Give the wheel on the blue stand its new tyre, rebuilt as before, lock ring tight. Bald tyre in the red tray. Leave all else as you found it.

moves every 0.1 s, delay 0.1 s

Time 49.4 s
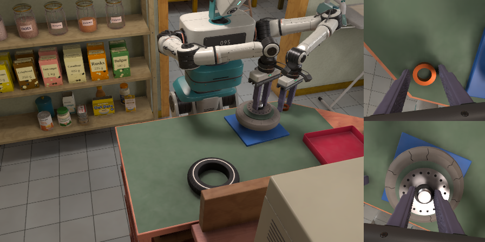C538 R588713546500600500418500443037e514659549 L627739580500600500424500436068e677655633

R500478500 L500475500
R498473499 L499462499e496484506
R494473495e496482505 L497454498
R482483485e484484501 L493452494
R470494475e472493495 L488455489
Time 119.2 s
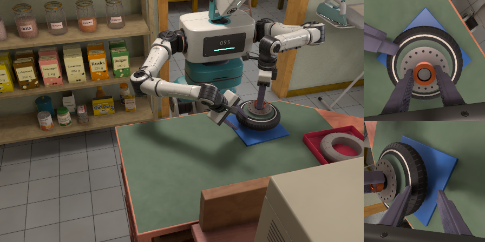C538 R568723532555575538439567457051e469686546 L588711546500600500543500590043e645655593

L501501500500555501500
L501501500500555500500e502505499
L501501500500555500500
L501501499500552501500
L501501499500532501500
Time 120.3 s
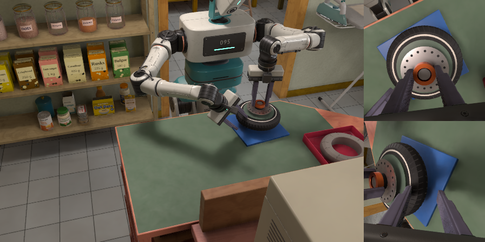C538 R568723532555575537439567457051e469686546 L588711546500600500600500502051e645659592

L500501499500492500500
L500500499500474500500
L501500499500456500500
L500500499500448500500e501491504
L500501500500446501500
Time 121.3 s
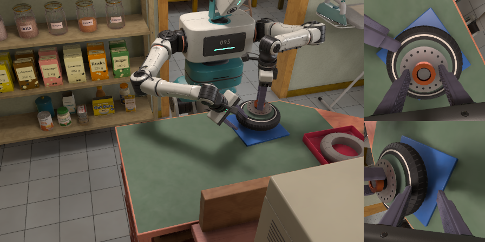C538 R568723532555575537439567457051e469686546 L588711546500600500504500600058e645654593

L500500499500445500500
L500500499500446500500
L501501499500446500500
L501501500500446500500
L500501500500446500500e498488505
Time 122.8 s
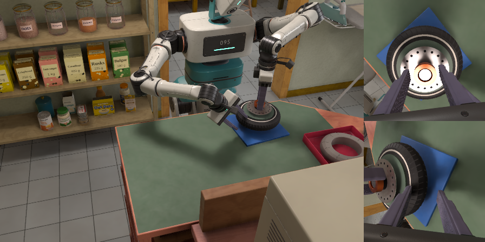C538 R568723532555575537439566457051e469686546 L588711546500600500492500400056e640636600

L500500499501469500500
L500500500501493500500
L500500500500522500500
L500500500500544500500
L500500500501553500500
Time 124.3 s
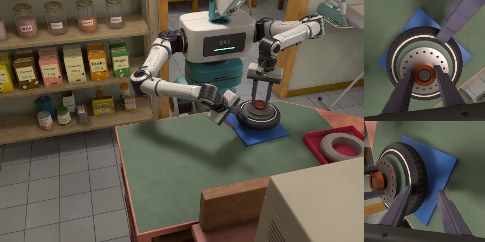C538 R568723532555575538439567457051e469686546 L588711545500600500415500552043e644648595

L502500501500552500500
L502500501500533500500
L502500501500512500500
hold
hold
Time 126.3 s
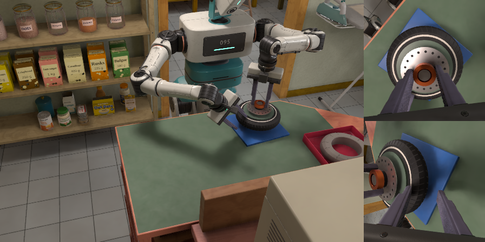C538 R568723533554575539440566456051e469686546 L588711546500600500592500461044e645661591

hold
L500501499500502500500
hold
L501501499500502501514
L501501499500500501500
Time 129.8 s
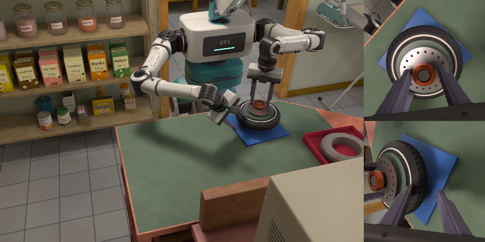C538 R568724532554575538439566456051e469686546 L588711545500600500594500465072e645660591

hold
hold
R501500499 L501494499
R499487500 L501483499
R493476502497501504500 L503475503500499500500e499482505
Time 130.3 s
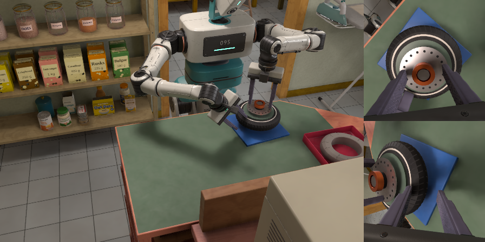C538 R568723532554576538438566457051e469686546 L589710545500600500594500465072e646660592

R483474505493501509500 L509471511500495500500e506474513
R476480507490500513525 L517476518500490500500e515478519
R471486508490500515500 L524487525500487500500e524484525
R468489508490500516500 L528495528501484500500e528488529
R468489509489500516500 L530497530501483500500e529494530
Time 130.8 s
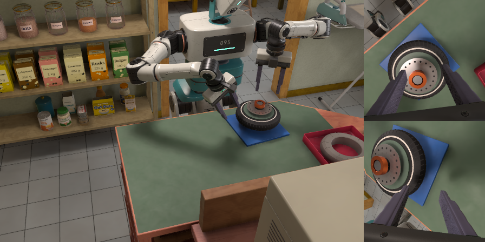C538 R554711536534591523425541448075e465672547 L599698556500600500599500484072e655648603

R471490508491500514500 L529497530501484500500e528499530
R477492507493500511500 L529497530501484500500
R485495504496499508500 L525498526501486500500
L519498520500490500500
R500500500500500501500 L512499512501494499500
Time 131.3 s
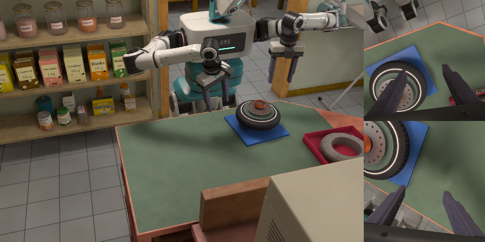C538 R544707539518598512420521444075e463665549 L612697570499600499600501509072e666649616

L505500505501497499500
hold
hold
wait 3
L499499500
hold
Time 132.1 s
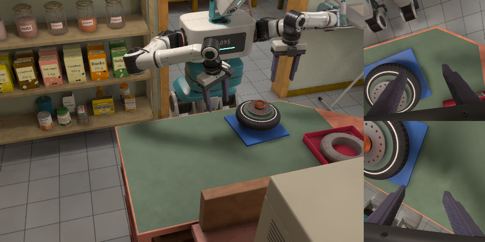C538 R544707539517598512420521444075e463665549 L614696572500600500599500514072e668649619

hold
hold
hold
hold
hold
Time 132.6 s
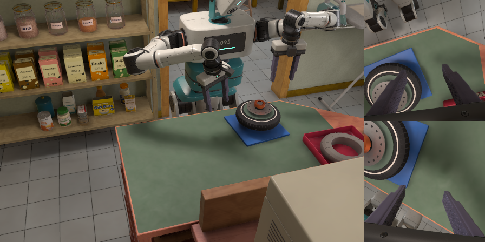C538 R544707539517598512420521444075e463665549 L614696572500600500599500514072e668649619

hold
hold
hold
hold
hold
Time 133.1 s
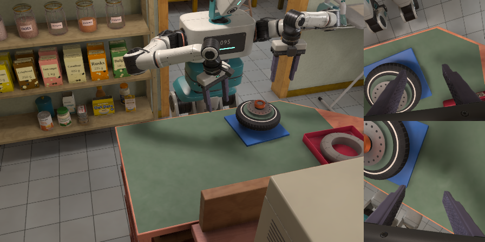C538 R544707539517598512420521444075e463665549 L614696572500600500599500514072e668649619

done
